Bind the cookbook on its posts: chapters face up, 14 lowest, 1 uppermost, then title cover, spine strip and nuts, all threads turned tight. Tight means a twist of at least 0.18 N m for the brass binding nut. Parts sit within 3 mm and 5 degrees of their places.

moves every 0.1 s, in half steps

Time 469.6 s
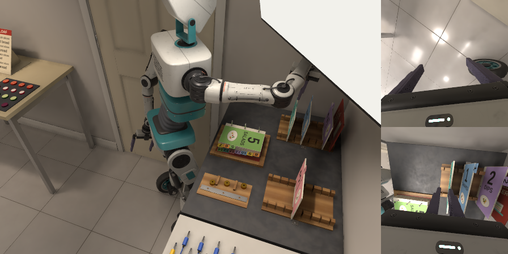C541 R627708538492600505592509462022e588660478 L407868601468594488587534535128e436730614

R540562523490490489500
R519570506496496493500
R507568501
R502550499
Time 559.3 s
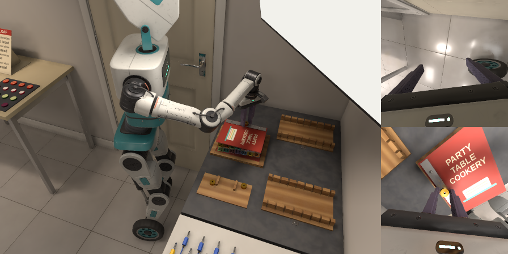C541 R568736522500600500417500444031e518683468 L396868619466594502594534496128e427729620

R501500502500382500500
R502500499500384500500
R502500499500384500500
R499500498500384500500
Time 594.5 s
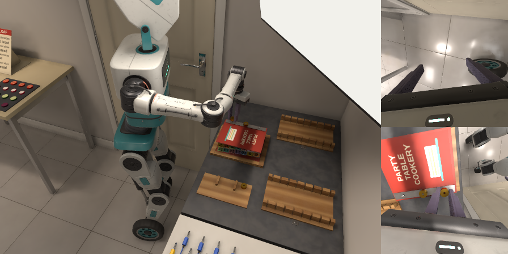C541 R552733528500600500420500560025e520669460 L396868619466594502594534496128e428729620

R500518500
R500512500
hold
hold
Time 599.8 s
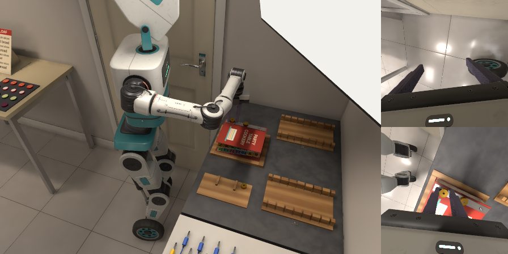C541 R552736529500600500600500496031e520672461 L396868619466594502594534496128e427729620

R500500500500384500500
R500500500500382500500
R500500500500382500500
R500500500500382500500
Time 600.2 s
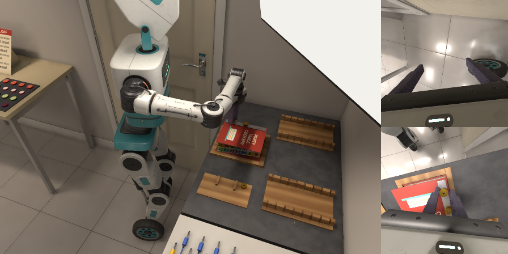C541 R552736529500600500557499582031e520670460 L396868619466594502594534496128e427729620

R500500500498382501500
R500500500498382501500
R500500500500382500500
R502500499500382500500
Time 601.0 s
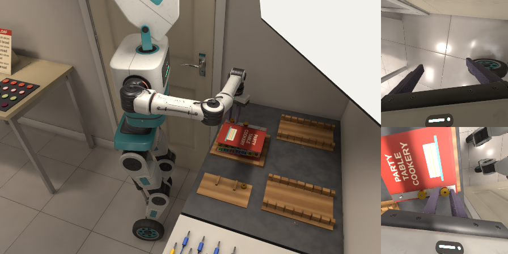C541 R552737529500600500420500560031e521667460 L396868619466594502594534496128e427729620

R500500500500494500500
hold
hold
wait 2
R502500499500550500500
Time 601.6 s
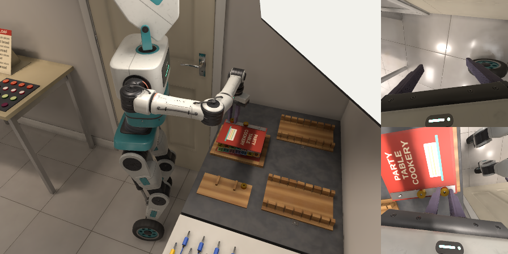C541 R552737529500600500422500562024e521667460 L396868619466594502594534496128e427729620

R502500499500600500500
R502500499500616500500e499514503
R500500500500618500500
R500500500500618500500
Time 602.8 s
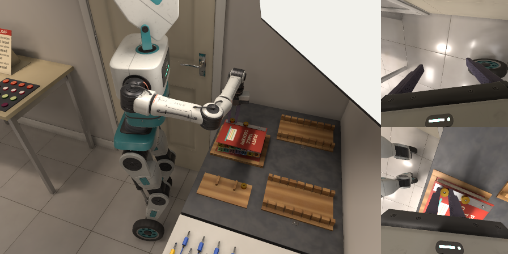C541 R552737528499600500598501480023e520673461 L396868619466594503594534496128e428729619

R504498504501618497500
R504498504501618497500
R504498504499618498500
R506498504499618498500
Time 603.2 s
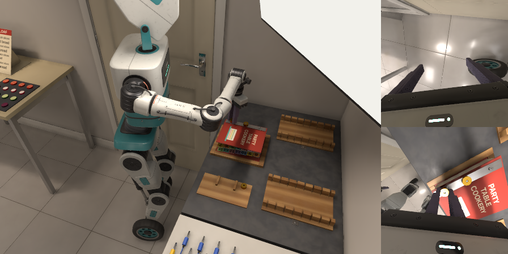C541 R552737528499600500545500411023e520675461 L396868619466594503594534496128e428729619

R506498504501618497500e497518504
R506498504501618497500
R506498504499618498500
R505498502499618498500
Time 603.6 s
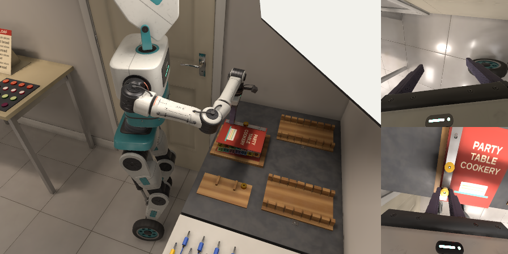C541 R552737528499600500459500409023e519678462 L396868619466594502594534496128e428729619

R505498502499618498500
R505498502499618498500
R505498502499618498500
R505498502497618499500
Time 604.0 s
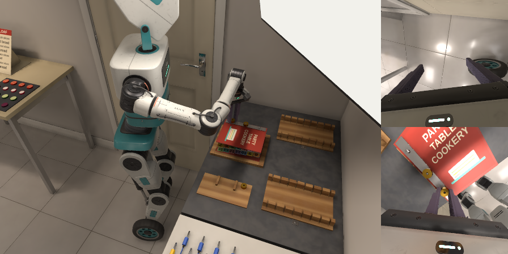C541 R552737529500600501403500475023e518682462 L396868619466594502594534496128e428729619

R504498500497610499510
R504498500499570498508
R504498500499528498500
hold
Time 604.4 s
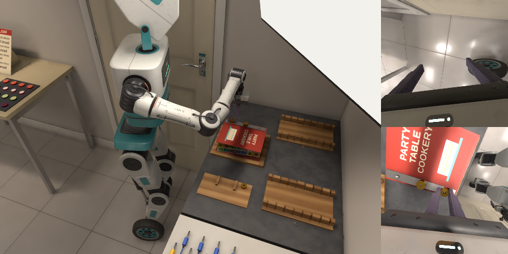C541 R552737529500600500402500519029e518684463 L396868619466594502594534496128e428729619

hold
hold
R498500501500500500500
hold
R500500500
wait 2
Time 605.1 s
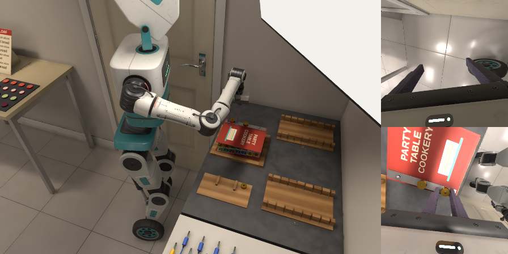C541 R552737529500600500402500519031e518683464 L396868619466594502594534496128e428729619

R500500500500450500500
R500500500500400500500
R500500500500382500500
R500500500500382500500
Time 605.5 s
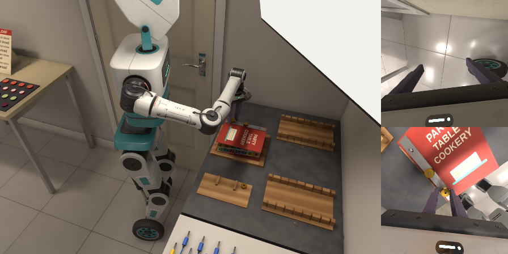C541 R552737529500600500413500450031e518681463 L396868619466594502594534496128e428729619

R500500500500382500500
R500500500500382500500
R500498500500382500500
R500500500500382500500
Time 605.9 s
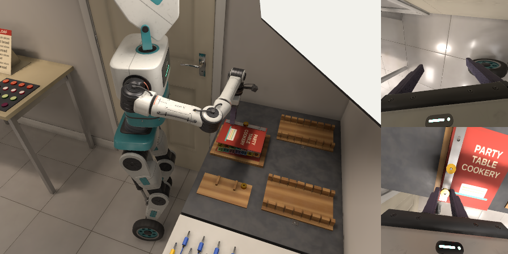C541 R552736529500600500485500401031e519677462 L396868619466594502594534496128e428729619

R500500500500382500500e501494497
R500500500500382500500
R500500500500382500500
R500500500500382500500
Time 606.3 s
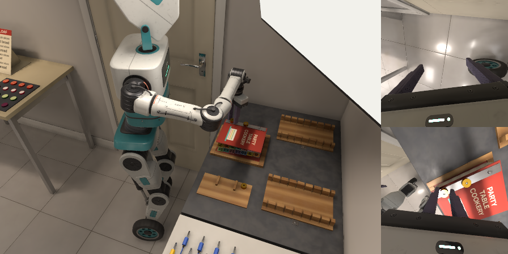C541 R552737529500600500568500426031e520675461 L396868619466594502594534496128e428729620

R500500500500382500500
R500500500500382500500
R500500500500382500500
R500500500498382501500
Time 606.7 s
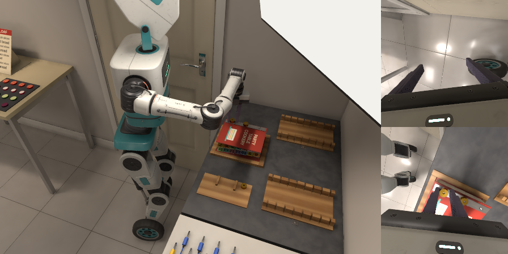C541 R552737529501600500600499507031e520672461 L396868619466594502594534496128e428729620

R500500500498382501500
R498500501501382502500
R500498500501382502500
R502498499500382500500
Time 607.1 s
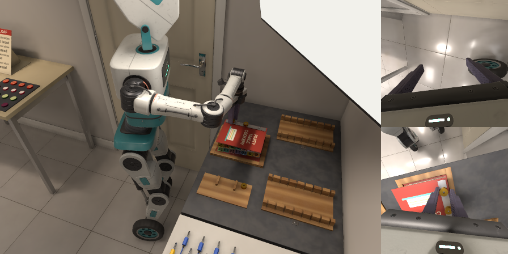C541 R552736529500600500557500582031e520670461 L396868619466594502594534496128e428729620

R500500500500382500500
R500502500500382500500
R500500500500382500500
R500500500500382500500
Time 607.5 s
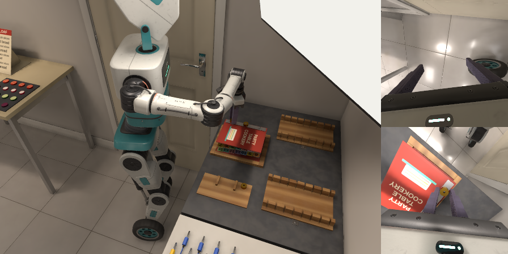C541 R552736529500600500482500598031e520668461 L396868619466594502594534496128e428729620

R500500500500382500500
R500500500500390500469
R500500500500430500500
R500500500500472500500
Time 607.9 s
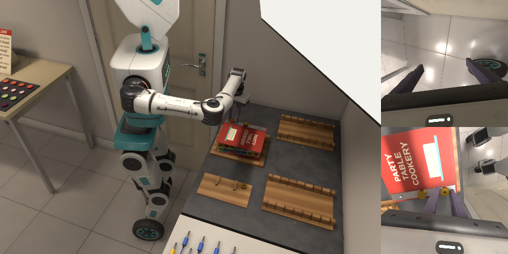C541 R552736529500600500419500559031e521667461 L396868619466594502594534496128e428729620

hold
hold
hold
hold
hold
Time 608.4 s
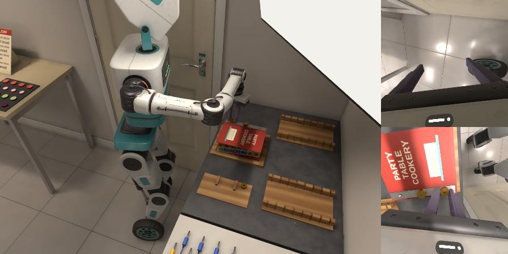C541 R552736529500600500419500558025e521667461 L396868619466594502594534496128e428729620

hold
hold
R502500499500550500500
R502500499500600500500
R502500499500616500500
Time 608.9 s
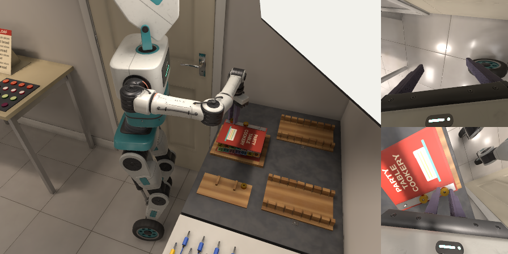C541 R552736529500600500445500584025e520668460 L396868619466594502594534496128e428729620

R500500500500618500500e499514503
R500500500500618500500
R499500503500618500500
R499500503500618500500
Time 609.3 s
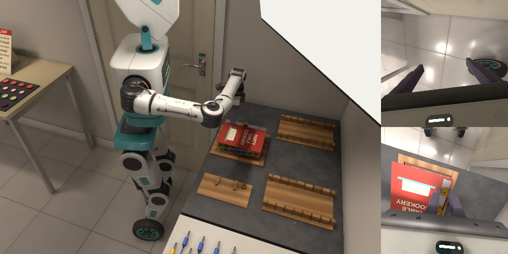C541 R552737528500600500531500595025e520670460 L396868619466594503594534496128e428729619

R500500504500618500500
R500500504500618500500
R500500504500618500500
R501500506500618500500
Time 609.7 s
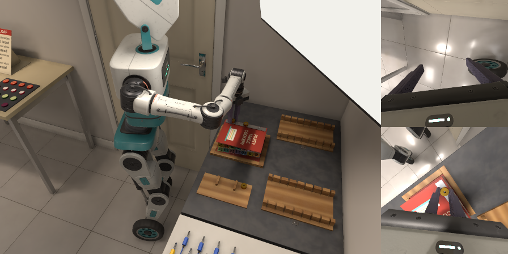C541 R552737528500600499594500535025e520671460 L396868619466594503594534496128e428730619

R503500505502618499500
R504500507502618499500
R504500507502618499500
R505500506501618497500
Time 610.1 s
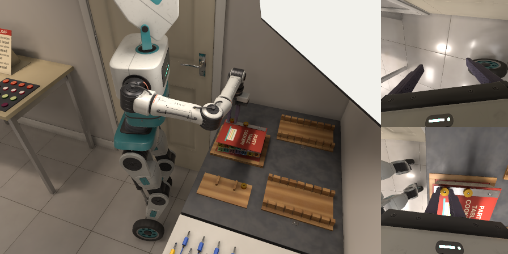C541 R552737528499600499586501449025e520673461 L396868619466594503594534496128e428730619

R505498506501618497500
R507498505501618497500
R507498505501618497500
R509498505500618496500
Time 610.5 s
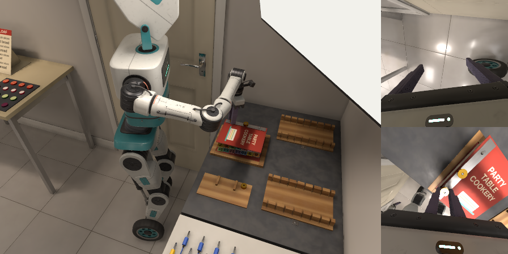C541 R551737528498600500514500401025e519676461 L396868619466594502594534496128e428730619

R508498503498618496500e497516504
R508498503498618496500
R507498501499618498500
R507498501499620498500
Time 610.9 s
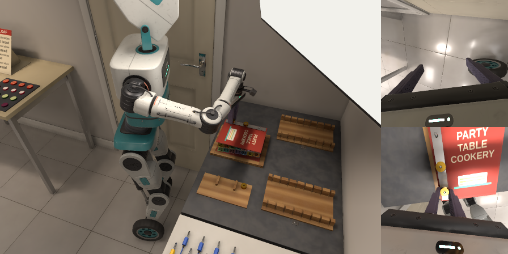C541 R552737529499600500432499427025e519679462 L396868619466594502594534496128e427729620

R507498501499620498500
R506498499499618498500
R506498499499610498510
R504498498499570498506
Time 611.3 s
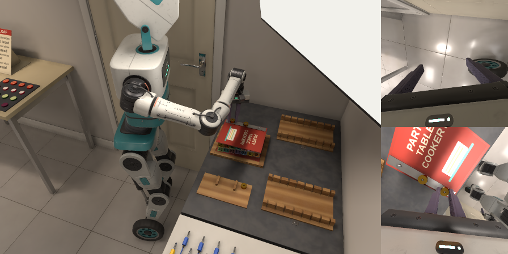C541 R552737529499600501400499506025e518683463 L396868619466594502594534496128e427729620

R504498498499528498500
hold
hold
hold
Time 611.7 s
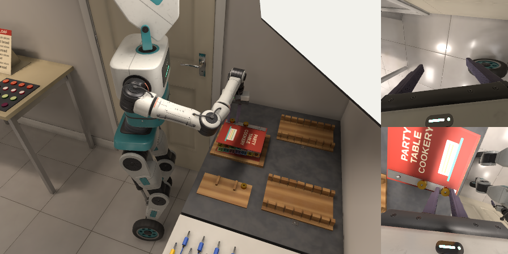C541 R552736529500600500402500518031e518683463 L396868619466594502594534496128e428729620

hold
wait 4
R498502501
hold
R500500500
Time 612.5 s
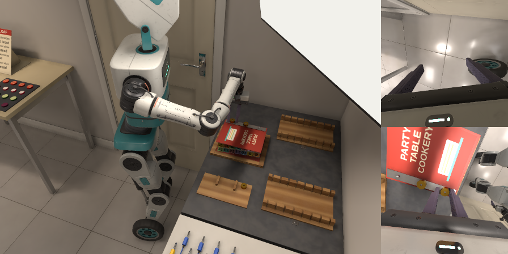C541 R552737529500600500402500518031e518683463 L396868619466594502594534496128e427729620

hold
R500500500500492500500
R500500500500450500500
R500500500500406500500
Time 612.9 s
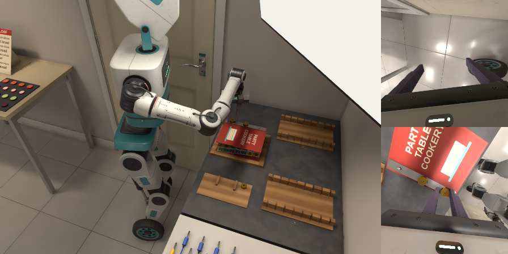C541 R552737529500600500400500502031e518682463 L396868619466594502594534496128e427729620

R500500500500386500500
R500500500500382500500
R502500499500382500500
R500500500500382500500e502492499
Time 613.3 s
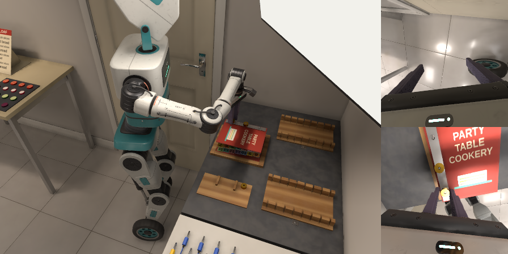C541 R552737529500600500444500417031e519678462 L396868619466594502594534496128e427729620

R500500500500382500500
R500500500500382500500
R500498500500382500500
R500498500500382500500
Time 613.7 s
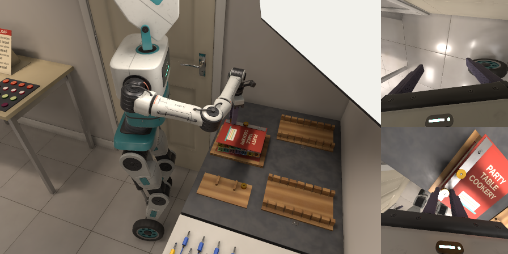C541 R552737529500600500529500404031e519676462 L396868619466594502594534496128e428729620

R500500500500382500500
R500500500502382499500
R500500500500382500500
R500500500500382500500
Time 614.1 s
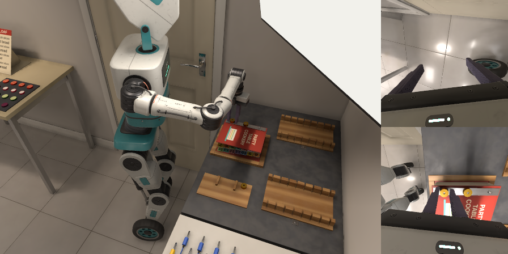C541 R552737529500600500588500453031e520673461 L396868619466594502594534496128e428729620

R501500502500382500500
R500500500500382500500
R500500500500382500500
R500500500500382500500
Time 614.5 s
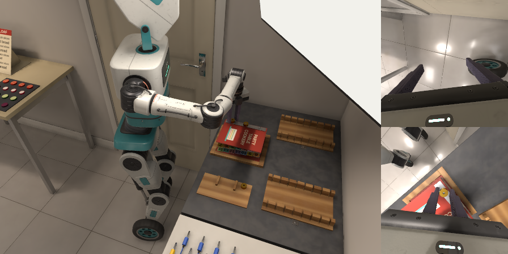C541 R552737529501600500592499540031e520671460 L396868619466594502594534496128e428729620

R500500500498382501500
R500500500498382501500
R500500500500382500500
R500500500500382500500
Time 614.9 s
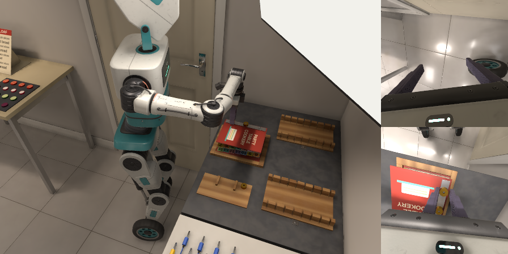C541 R552737529500600500515500599031e520669460 L396868619466594502594534496128e428729620

R500500500500382500500
R500500500500382500500
R499500498498382501500
R500500500498390501469
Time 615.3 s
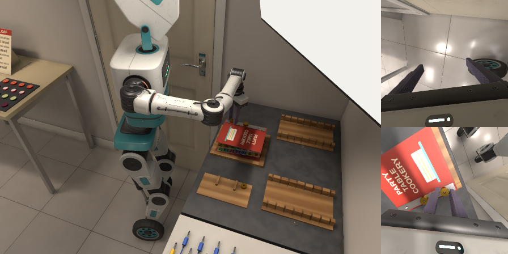C541 R552737529500600500441500581031e520667460 L396868619466594502594534496128e428729620

R501500502500430500500
R500500500500474500500
R499500498500494500500
R500500500
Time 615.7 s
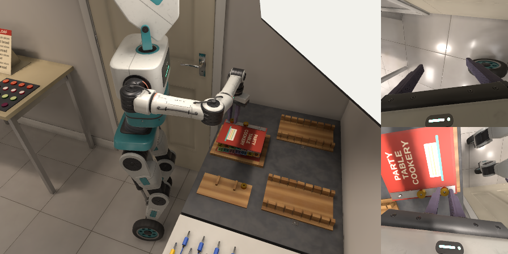C541 R552737529500600500419500558024e521667461 L396868619466594502594534496128e428729620

hold
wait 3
R500500500500550500500
R500500500500600500500
R500500500500616500500e499514503
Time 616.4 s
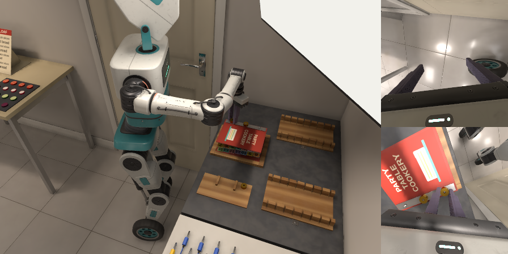C541 R552737529500600500436500577024e521667461 L396868619466594502594534496128e428729620

R500500500500618500500
R499500503500618500500
R499500503500618500500
R499500503500618500500
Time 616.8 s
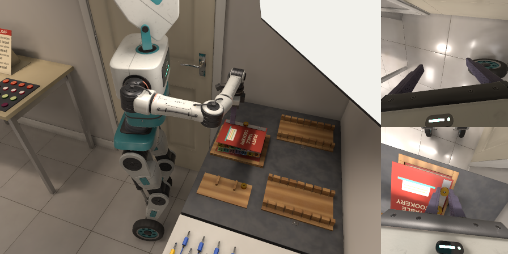C541 R552737528500600499531501595024e520670461 L396868619466594503594534496128e428729619

R500500504502618499500
R502500504502618499500
R502500504502618499500
R502498504501618497500
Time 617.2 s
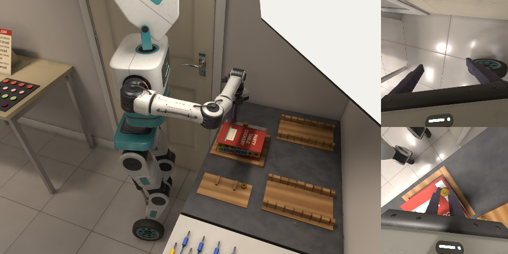C541 R552737528499600500593501536023e520671461 L396868619466594503594534496128e428729619

R503498505501618497500
R503498505502618499500
R503498505502618499500
R503498505501618497500
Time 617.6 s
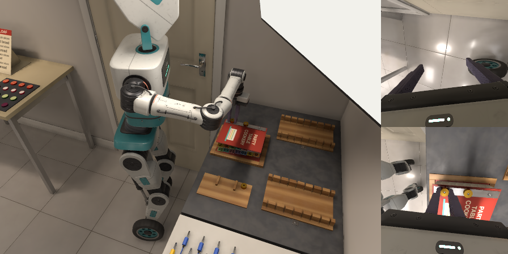C541 R552737528499600500586500449023e520673461 L396868619466594503594534496128e428729619

R504498504499618498500
R504498504499618498500
R504498504501618497500
R504498504501618497500
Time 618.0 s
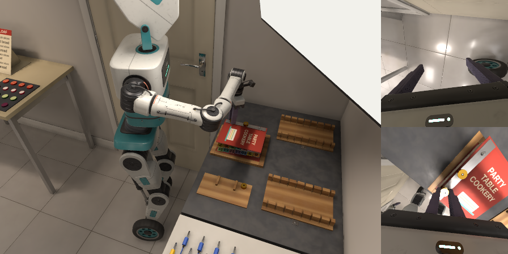C541 R552737528499600500514500401023e519676461 L396868619466594503594534496128e428729619

R504498504501618497500e497518504
R505498502499618498500
R505498502499618498500
R505498502499618498500
